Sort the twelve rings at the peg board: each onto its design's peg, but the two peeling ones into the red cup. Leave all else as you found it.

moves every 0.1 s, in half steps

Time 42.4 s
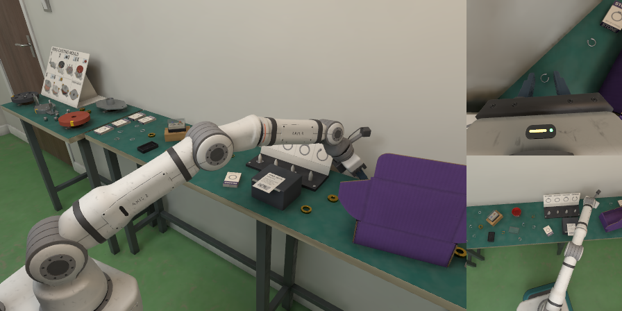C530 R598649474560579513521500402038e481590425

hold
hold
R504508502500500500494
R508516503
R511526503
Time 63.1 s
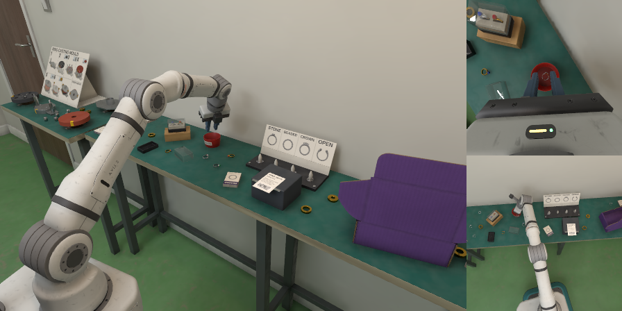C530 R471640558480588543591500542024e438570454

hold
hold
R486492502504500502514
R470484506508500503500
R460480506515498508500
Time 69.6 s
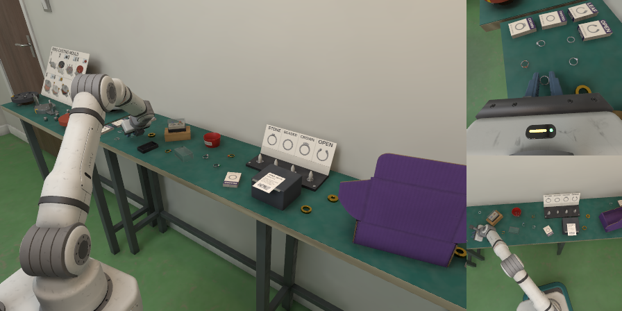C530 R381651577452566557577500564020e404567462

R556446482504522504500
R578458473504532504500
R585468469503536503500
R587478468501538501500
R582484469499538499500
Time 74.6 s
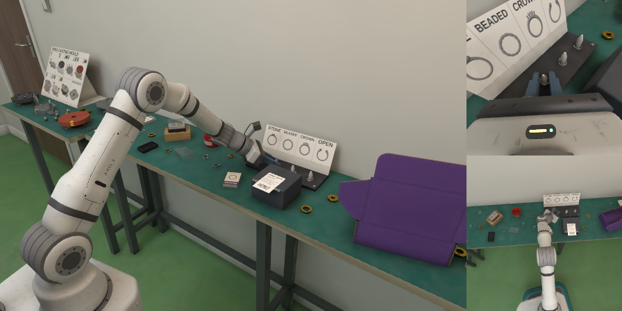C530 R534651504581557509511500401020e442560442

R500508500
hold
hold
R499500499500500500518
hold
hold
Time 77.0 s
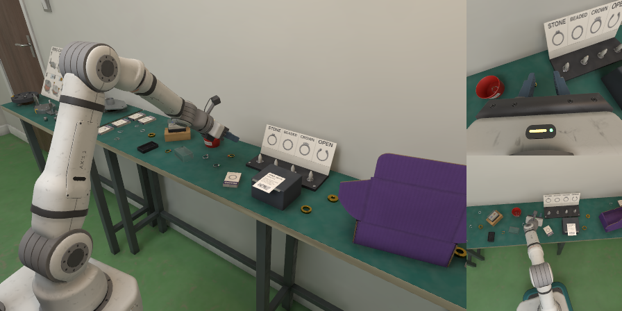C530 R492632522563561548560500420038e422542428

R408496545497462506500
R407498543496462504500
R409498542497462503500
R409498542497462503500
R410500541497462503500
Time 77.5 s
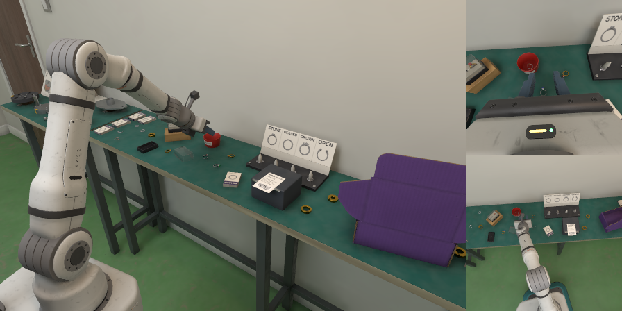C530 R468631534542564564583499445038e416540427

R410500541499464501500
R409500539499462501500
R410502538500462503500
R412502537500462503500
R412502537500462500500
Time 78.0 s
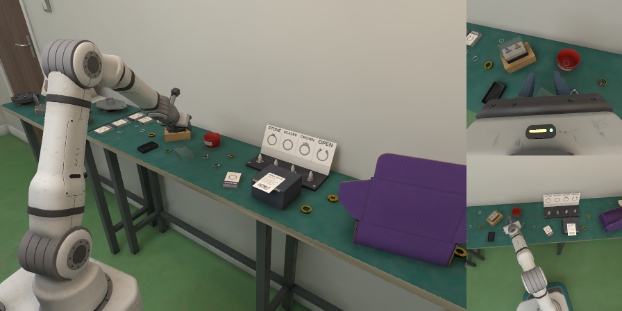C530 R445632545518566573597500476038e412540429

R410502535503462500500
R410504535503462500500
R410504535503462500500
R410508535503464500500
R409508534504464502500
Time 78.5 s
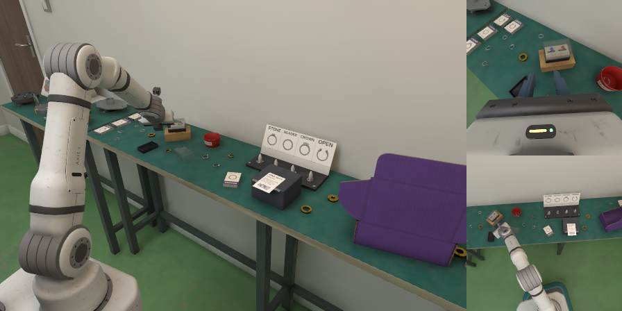C530 R421633555493564577600499509038e410543434

R406510533504462502500
R406510533506462503500
R408512532506462503500
R405512532506462503500
R403512533506464503500
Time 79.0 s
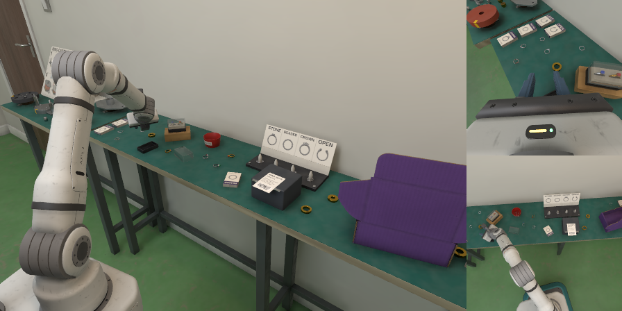C530 R397637564466560572590500543038e407549444

R401514533504464504500
R399518534504464504500
R401520533506464503500
R411524529506470503500
R428528525504476504500
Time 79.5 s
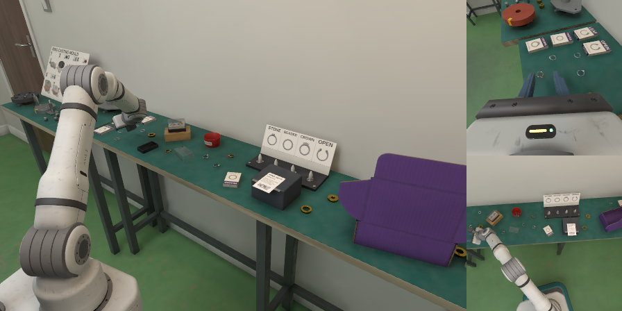C530 R372642573444557561574500567038e402560457

R449532519503484503500
R467532514501490501500
R480522507
R491514505
hold
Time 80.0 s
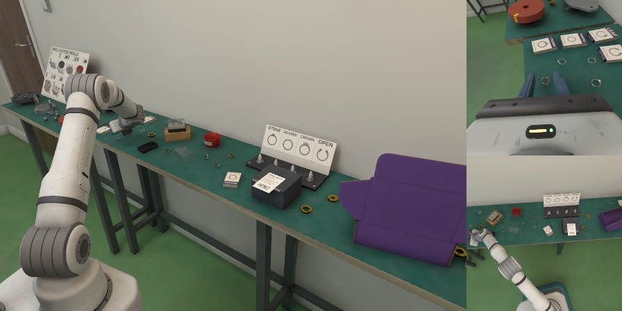C530 R365648576440555558569500572038e399568463

R500502500
hold
hold
R496506504500500500495
R491514508
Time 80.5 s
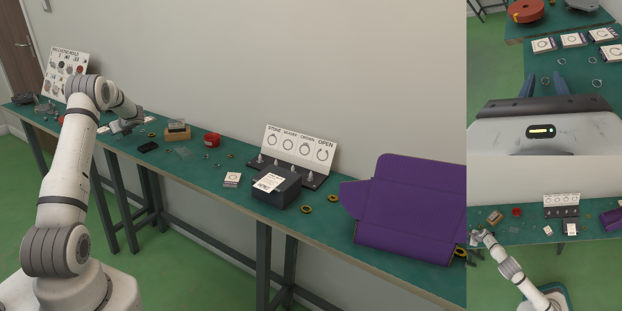C530 R365649577440555558569500572036e399568464

R488522511
R488526511
R493524507
R496524501
R499516499
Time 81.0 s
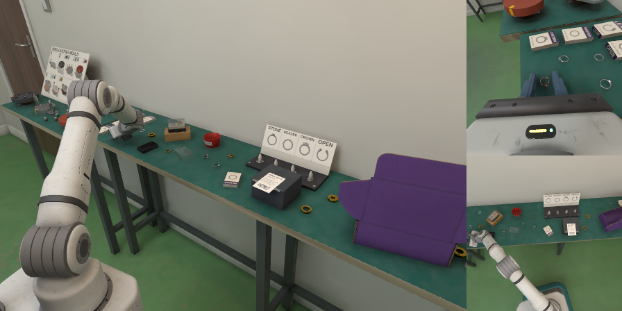C530 R363656579440556558569500572033e398573467

R499512499
R500506500
hold
hold
R500506500497500500497
hold
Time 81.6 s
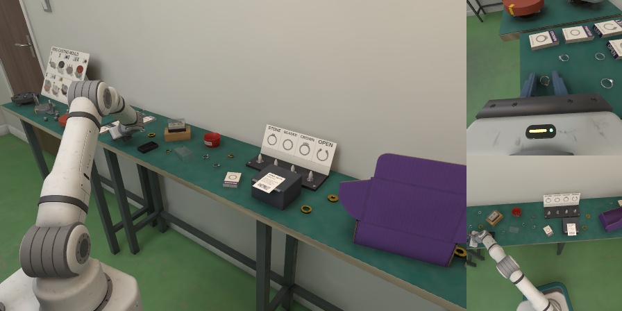C530 R363656579440555558569500572031e398573467

hold
R499506499500500500497
hold
R497506497499500499497
hold
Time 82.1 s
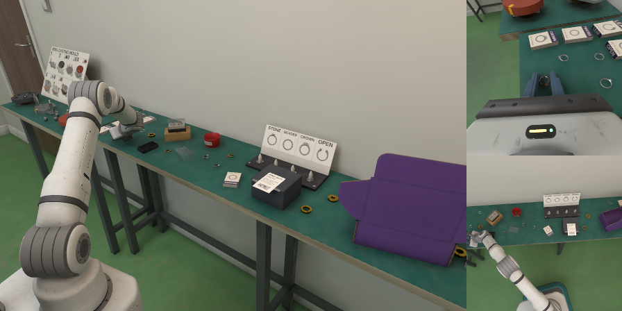C530 R363656579441555558570499572024e398573467

R499506499497500500497
hold
R499506499500500500497
hold
hold
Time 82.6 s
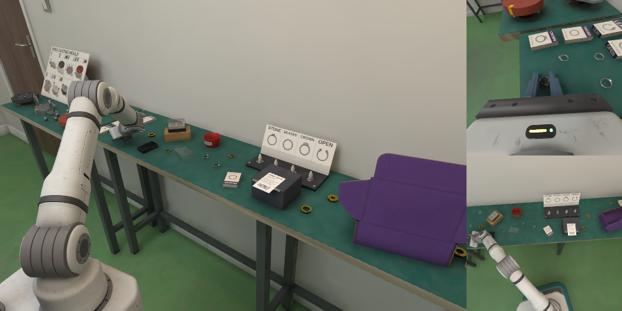C530 R363656579440555559570499572020e398573467

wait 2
R499498499
R499488499
R501470499
R511454498499500499500
R533446495499502499500
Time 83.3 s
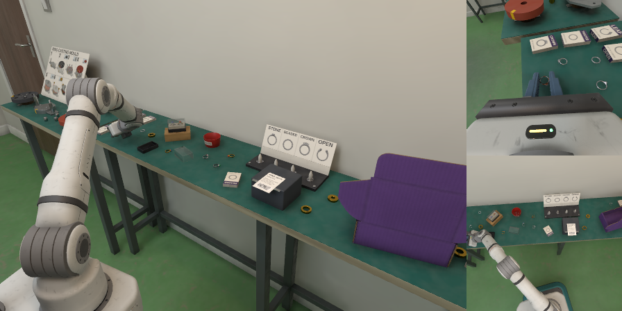C530 R364651579441556558570500572020e398570465

R556448490497504500500
R580454484497506500500
R596462481499508499500
R603466477500508500500
R604464478503508503500
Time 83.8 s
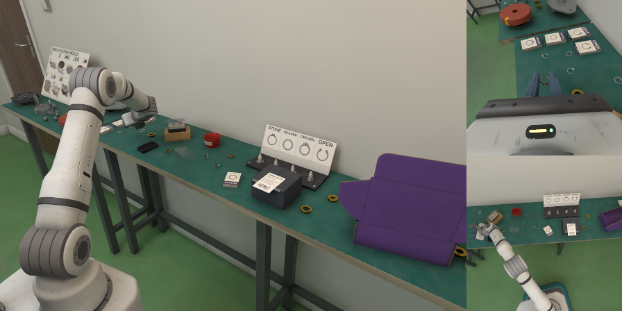C530 R384639574444557561574500568020e407562458

R603466480501510501500
R603470480500510500500
R604470478497510497500
R607476479496510496500
R607478479495510494500
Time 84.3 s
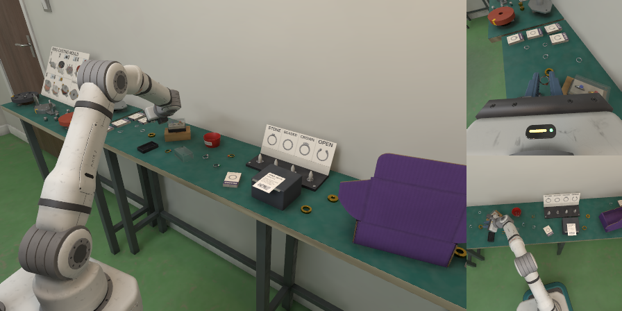C530 R412631567450557565579500561020e418556450

R607484479494510497500
R607486481501510501500
R607490484508510506500
R608496486512512508500
R608502486511512506500
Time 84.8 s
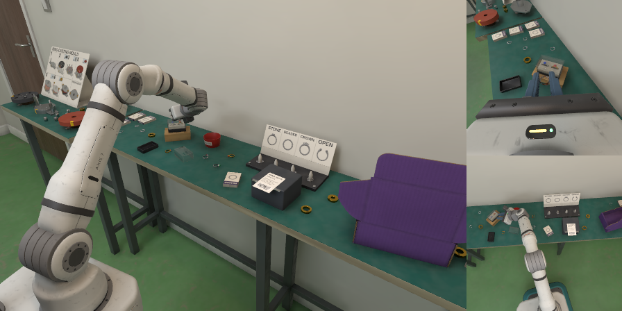C530 R437628562455555570584500554020e429556446

R603506485499510499500
R591510485482508489500
R574510487472508484500
R559512487468506483500
R550514490467506481500
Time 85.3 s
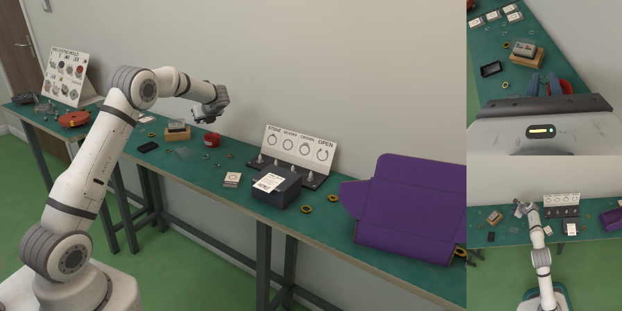C530 R462631557465567565588501547020e437560445

R543516491467504481500
R534518493470504481500
R529522496472504484500
R521522500479502489500
R515526502485502492500
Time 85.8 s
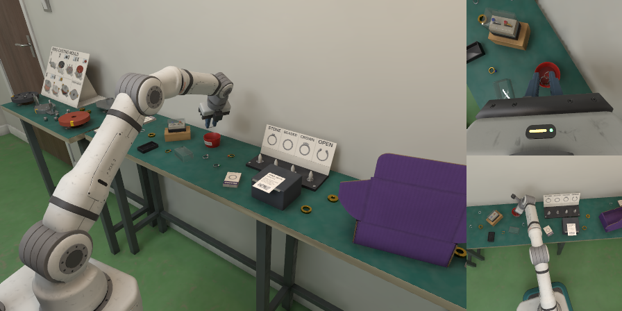C530 R471635556477585547590500543020e438566451

R506524503489502494500
R500516503
R499508501
hold
hold
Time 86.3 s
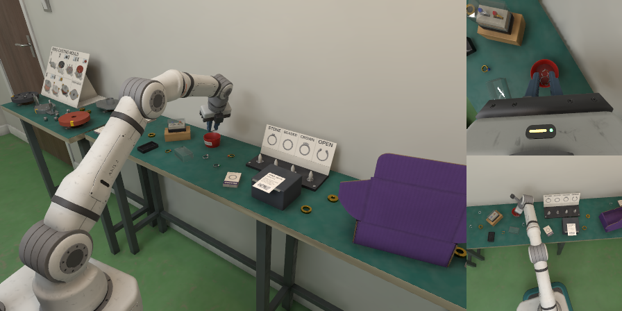C530 R472640557480589542590500543020e438569453

hold
hold
R497506506
R494516511
R492524515
R494526514
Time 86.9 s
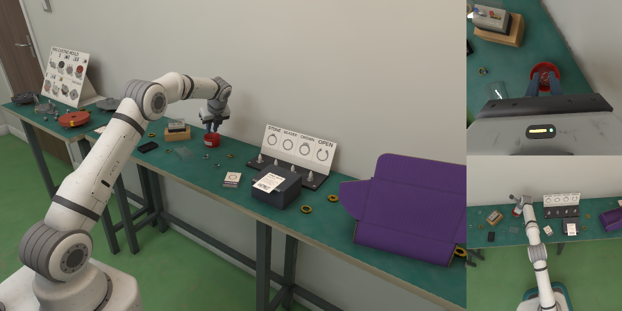C530 R471643559480589542590500543020e438571455

R495530510
R497532506
R499534501
R497532500
R499526499
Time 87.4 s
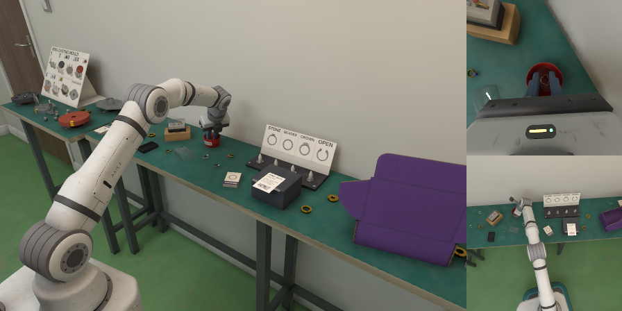C530 R470652560480589542590500543020e439574457

R499516499
R500508500
hold
hold
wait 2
R500498500500500500504
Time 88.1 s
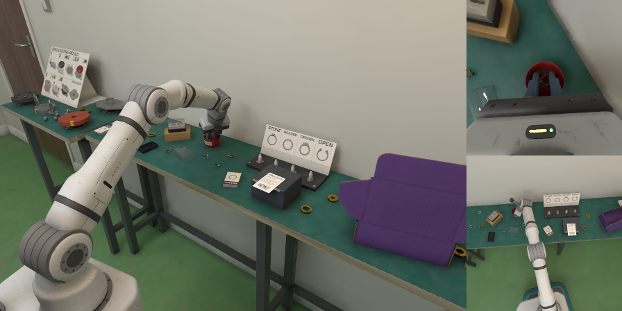C530 R470653560480589542590500543020e439575458

hold
hold
hold
R501498499
R501488499
R501474499
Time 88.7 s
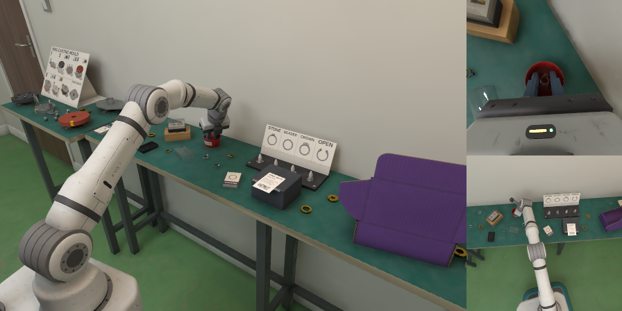C530 R471653560480589542590500543024e439575458

R500458497
R503446494
R503446492
R505454490
R503474494
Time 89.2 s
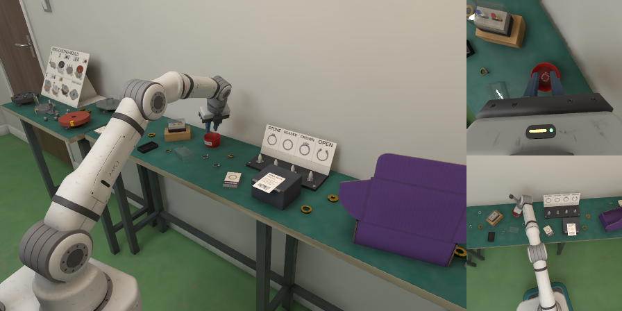C530 R471640558480588542590500543024e438570455

hold
R500500500
hold
hold
hold
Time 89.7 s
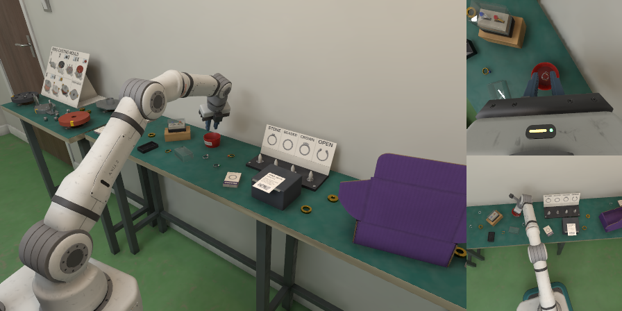C530 R471639558480588542590500543024e438570454

R484496506504500502514
R470490514510500505500
R459486518515500508500
R459484518521500511500
R458484519528502513500
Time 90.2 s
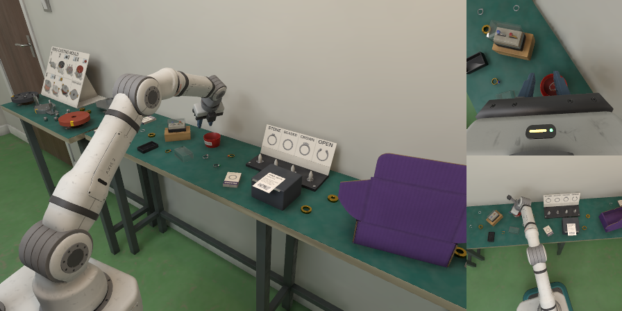C530 R463637562475581553591500543038e436566453

R459482521533502516500
R461484519535502517500
R461482519535504517500
R448480523533504516500
R435478526530504513500
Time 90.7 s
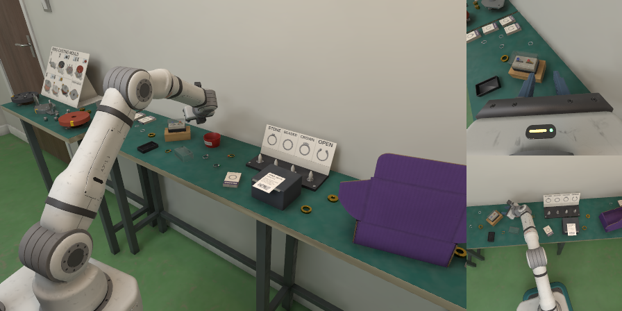C530 R451632568467557575592500540038e432561449

R419482530514506506500
R405482532496508498500
R398484533488508495500
R396492531490508495500
R396498534499508499500
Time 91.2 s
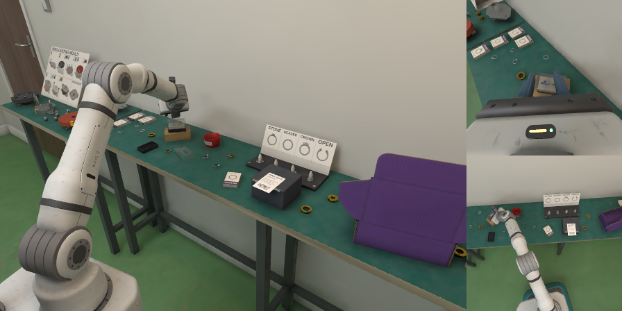C530 R426629577473559576594500533038e419557451

R395502536507508502500
R398512536507508505500
R400522536504508502500
R403534536496506498500
R409544534489506497500
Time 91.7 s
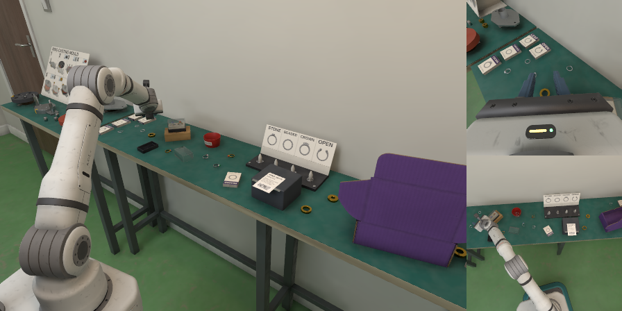C530 R400634588478558578596500527038e406561457

R426552532486504496500
R443554527488502495500
R465550524492502497500
R479540519496500498500
R491528511497500500500
